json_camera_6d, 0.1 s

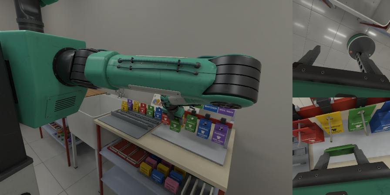R 177 140 788, 30 67 68, 79 22 -57, 62. L -756 -229 1019, -5 96 27, 92 15 -35, 110. Base. Camera 481, 6 -96 -28
{"right": {"position": [0.177, 0.140, 0.788], "rotation": [0.529, -0.707, 0.469, 0.795, 0.219, -0.566], "gripper": 0.062}, "left": {"position": [-0.756, -0.229, 1.019], "rotation": [0.382, -0.234, 0.894, 0.923, 0.152, -0.354], "gripper": 0.110}, "base": [0.000, 0.000, 0.000]}

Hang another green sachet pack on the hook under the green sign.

{"right": {"position": [0.217, 0.149, 0.763], "rotation": [0.529, -0.708, 0.468, 0.794, 0.218, -0.568], "gripper": 0.061}, "left": {"position": [-0.756, -0.229, 1.019], "rotation": [0.382, -0.234, 0.894, 0.923, 0.152, -0.354], "gripper": 0.110}, "base": [0.000, 0.000, 0.000]}
